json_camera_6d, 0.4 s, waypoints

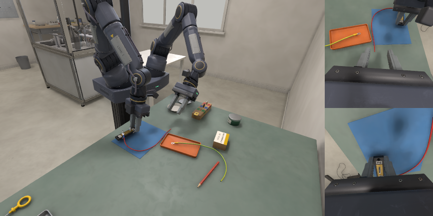R -121 84 748, -16 91 38, 70 38 -61, 24. L 57 6 773, -52 85 -12, -73 -36 58, 42. Camera 489, 2 -86 -51
{"right": {"position": [-0.121, 0.084, 0.748], "rotation": [0.696, -0.164, 0.699, 0.699, 0.376, -0.608], "gripper": 0.024}, "left": {"position": [0.057, 0.006, 0.773], "rotation": [-0.444, -0.388, -0.808, -0.733, -0.361, 0.577], "gripper": 0.042}}

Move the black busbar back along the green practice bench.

{"right": {"position": [-0.154, 0.100, 0.683], "rotation": [0.832, -0.075, 0.550, 0.521, 0.445, -0.728], "gripper": 0.000}, "left": {"position": [0.057, 0.006, 0.773], "rotation": [-0.444, -0.388, -0.808, -0.733, -0.361, 0.577], "gripper": 0.042}}
